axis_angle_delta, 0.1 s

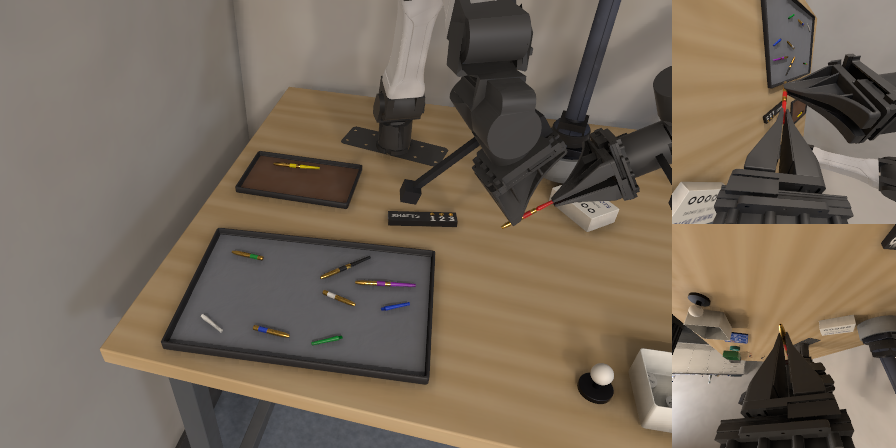R 333 -36 920, -25 52 -81, -80 -59 -13, 5. L 298 17 941, 37 -79 -49, -6 -55 83, 4. Camera 958 11 1398, -69 -33 -64, -43 90 0

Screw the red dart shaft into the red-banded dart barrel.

right position: 0.0 0.0 0.0; rotation: 0.19 -0.98 -0.07 0.1; gripper: 0.1
left position: 0.0 0.0 -0.1; rotation: 0.77 -0.51 -0.39 0.7; gripper: 1.5
